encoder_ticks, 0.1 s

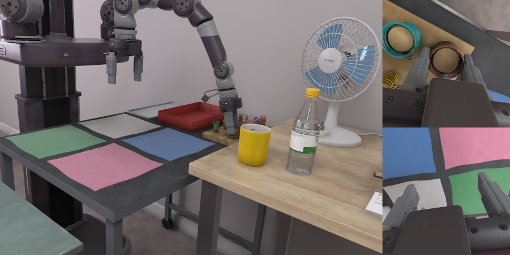R joints -31 21 18 114 0 27 31, 350 -12 245, 0 0 -100, 0 -100 0, 94. L joints 17 61 27 63 0 14 0, 561 339 57, 26 7 -96, 29 -96 0, 49. Torso joints 822. Base. Camera 1158 -701 421, -58 76 -30, 78 62 7
1691,2287,2255,3343,2047,2355,2406,94,2238,2745,2353,2761,2052,2204,2047,49,822,0,0,2048

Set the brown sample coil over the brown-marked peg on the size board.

1691,2287,2255,3343,2047,2355,2406,94,2239,2746,2352,2760,2054,2206,2043,64,822,0,0,2048
